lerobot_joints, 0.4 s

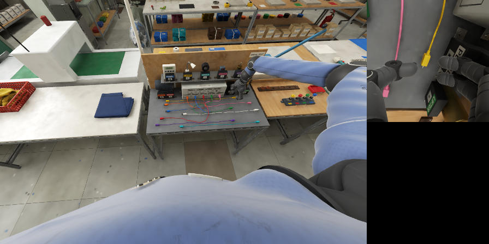R joints 76 50 -101 73 -58 -13 98, 886 -532 52, 20 -10 -97, 95 25 17, 33, tips 0 -28 159, 15 27 160, -15 27 160. Torso joints 877. Base. Camera 127 -13 878, 52 -3 -85, -6 -100 0
{"j1.pos": 75.6, "j2.pos": 49.9, "j3.pos": -100.7, "j4.pos": 73.2, "j5.pos": -57.7, "j6.pos": -12.9, "j7.pos": 98.4, "grip.pos": 21, "thumb_x.pos": 0.0, "thumb_y.pos": -28.2, "thumb_z.pos": 158.7, "index_x.pos": 15.2, "index_y.pos": 26.7, "index_z.pos": 160.1, "middle_x.pos": -15.2, "middle_y.pos": 27.1, "middle_z.pos": 160.1, "t1.pos": 877.5, "forward.pos": 0.0, "left.pos": 0.0, "turn_left.pos": 0.0}

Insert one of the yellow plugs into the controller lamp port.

{"j1.pos": 74.5, "j2.pos": 48.5, "j3.pos": -100.2, "j4.pos": 71.2, "j5.pos": -57.6, "j6.pos": -14.3, "j7.pos": 101.5, "grip.pos": 22, "thumb_x.pos": 0.0, "thumb_y.pos": -28.1, "thumb_z.pos": 158.8, "index_x.pos": 15.2, "index_y.pos": 27.0, "index_z.pos": 160.2, "middle_x.pos": -15.2, "middle_y.pos": 26.6, "middle_z.pos": 160.2, "t1.pos": 877.3, "forward.pos": 0.0, "left.pos": 0.0, "turn_left.pos": 0.0}
